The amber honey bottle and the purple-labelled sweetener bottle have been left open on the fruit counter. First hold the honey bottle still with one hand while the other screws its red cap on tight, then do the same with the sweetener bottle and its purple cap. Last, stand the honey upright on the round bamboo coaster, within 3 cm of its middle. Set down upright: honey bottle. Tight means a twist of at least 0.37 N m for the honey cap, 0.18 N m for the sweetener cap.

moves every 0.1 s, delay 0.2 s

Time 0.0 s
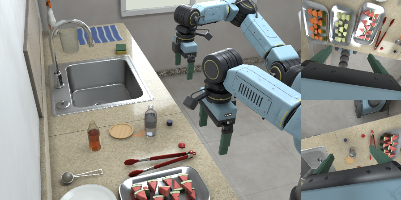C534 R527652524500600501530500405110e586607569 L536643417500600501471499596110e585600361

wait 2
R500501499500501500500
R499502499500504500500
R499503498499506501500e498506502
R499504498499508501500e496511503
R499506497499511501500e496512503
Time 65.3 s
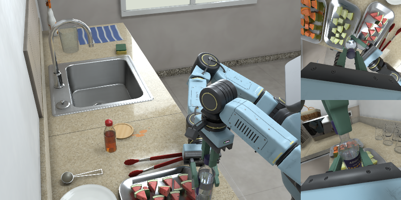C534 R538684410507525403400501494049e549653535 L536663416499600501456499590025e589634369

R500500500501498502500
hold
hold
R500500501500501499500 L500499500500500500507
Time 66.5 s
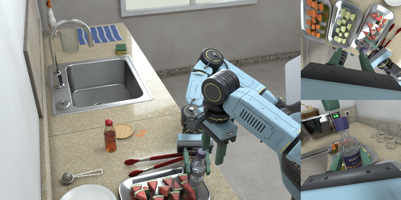C534 R532684424503526404400499496049e554652544 L538655413500600499457501590054e592629372

R481500549500504500500 L513488471e517491481
R480501549500504500500 L511491475e516492485
R481502548500504500500 L507494484e511494491
R480503549500504500500 L504497491
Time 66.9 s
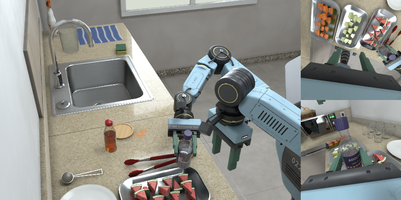C534 R524684445497526403400499502049e565655558 L543648402500600499457501590056e600624366

R480505548501504499500 L502498496
R480507548501504500500 L501499498
R481509548500504500500
R480511549500504500500
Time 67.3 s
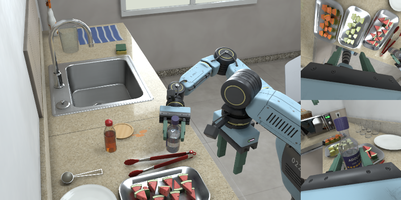C534 R515686465492526404400499508049e574661567 L545647398500600499457501590056e603622363

R480512548500504500500
R480512547501504500500
R481512547501504500500
R481512547500504500500
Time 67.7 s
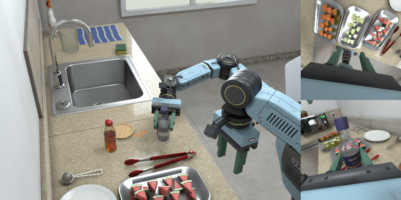C534 R506690486486526404401499514049e580670573 L545647398500600499457501590056e603622363

R482513545500504500500
R484514539500504500500
R487516530
R491518522501502500500
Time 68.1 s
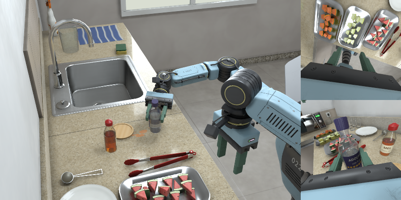C534 R498696505481526405402499520049e582675574 L545647398500600499457501590056e603622363

R494519512
R498517505
R499512501
R500508500
